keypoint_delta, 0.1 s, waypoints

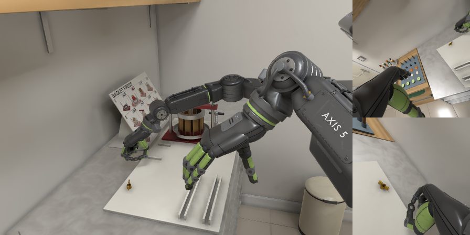R -178 566 929, 0 100 0, -99 0 -14, 9, tips 18 30 107, 18 62 108, 6 46 63, -10 43 56, -22 42 51. L 74 309 439, 1 100 1, 100 0 -9, 96, tips 15 12 123, 21 -106 124, 4 -106 125, -13 -107 122, -28 -104 102. Base. Camera 626, -1 39 92, 100 4 0

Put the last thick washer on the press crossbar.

R520470540491500497509500503t500508496i501490495m500499501r500500500l500499501 L501500502498500496498499499 B500500500
